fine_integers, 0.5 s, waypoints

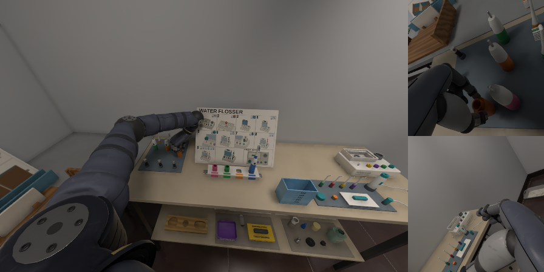R 338 -471 290, 71 67 -21, 69 -72 3, 96, tips 15 -12 123, 21 106 124, 4 106 125, -13 107 122, -28 104 102. L 508 502 50, 0 1 -100, 82 -57 -1, 9, tips 15 -29 125, 15 -63 126, 7 -43 73, -10 -40 66, -21 -39 59. Base. Head 36 36. Camera 121 51 568, 66 47 -59, 58 -81 0
33831,-47055,28987,-19832,-8303,-16191,9600,1493,-1202,12307,2112,10563,12425,394,10632,12533,-1256,10667,12163,-2815,10435,10223,50817,50238,4962,-27774,-14520,23,910,1485,-2883,12512,1512,-6274,12623,668,-4312,7326,-972,-4043,6556,-2118,-3943,5919,0,0,0,6209,6272

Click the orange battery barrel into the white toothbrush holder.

33843,-47060,28982,-19834,-8302,-16190,9600,1492,-1200,12307,2113,10562,12425,393,10631,12533,-1256,10666,12164,-2815,10434,10224,50801,50222,7160,-27906,-14431,13,0,2115,-7076,10425,2379,-2282,10353,669,-4316,6803,-967,-4038,5988,-2030,-4046,5512,0,1,-5,6198,6272
